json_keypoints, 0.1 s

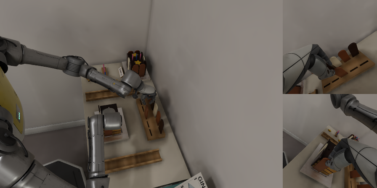R 475 -43 160, 1 4 -100, 20 98 4, 0, tips 17 43 134, 18 58 135, 7 49 68, -11 46 60. L 739 -7 176, 0 0 -100, -98 20 0, 9, tips 16 -33 135, 17 -68 136, 7 -47 80, -11 -43 71. Base. Camera 314 -623 1105, 34 56 -75, 90 -44 8
{"right": {"points": [473.2, -48.2, 279.9, 472.6, -52.8, 159.6, 476.6, -33.3, 160.5], "thumb": [17.3, 42.6, 133.8], "index": [17.7, 57.9, 135.0], "middle": [6.7, 48.7, 67.8], "ring": [-11.0, 46.3, 60.0]}, "left": {"points": [739.0, -7.6, 295.6, 724.7, -4.5, 175.6, 752.9, -10.2, 175.6], "thumb": [15.5, -32.6, 134.8], "index": [16.7, -68.0, 135.6], "middle": [7.0, -47.2, 79.9], "ring": [-10.6, -43.2, 70.9]}, "base": [0.0, 0.0, 0.000]}

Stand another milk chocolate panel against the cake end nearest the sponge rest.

{"right": {"points": [473.5, -46.1, 275.5, 473.1, -51.1, 155.2, 477.0, -31.5, 156.0], "thumb": [21.3, 75.6, 117.7], "index": [24.6, 26.5, 116.8], "middle": [6.6, 48.6, 67.5], "ring": [-11.0, 45.5, 60.7]}, "left": {"points": [739.1, -7.5, 295.4, 724.7, -4.6, 175.5, 753.0, -10.3, 175.4], "thumb": [15.9, -32.5, 134.9], "index": [16.6, -68.4, 135.6], "middle": [6.9, -47.3, 79.5], "ring": [-10.6, -43.1, 70.9]}, "base": [-0.1, -0.1, 0.000]}
